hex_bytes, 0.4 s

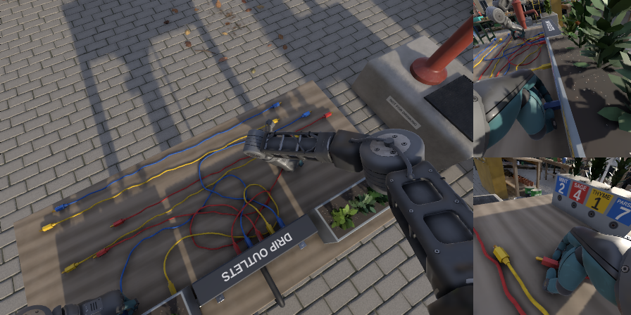R 195 797 337, 19 92 34, 86 1 -51, 9, tips 17 30 106, 18 65 107, 6 43 74, -10 41 66. L -304 765 -154, 25 92 -31, -79 1 -62, 2, tips 13 -36 105, 18 -60 109, 6 -45 62, -10 -44 55. Base. Camera 793, 0 92 40, 100 0 0

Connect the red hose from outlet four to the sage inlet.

7F97FC7FB800800800ECF8027E68008067C380380080080080080080080E806808800800800D338158878207F478B7FE7FF80384A8008298518048017FE
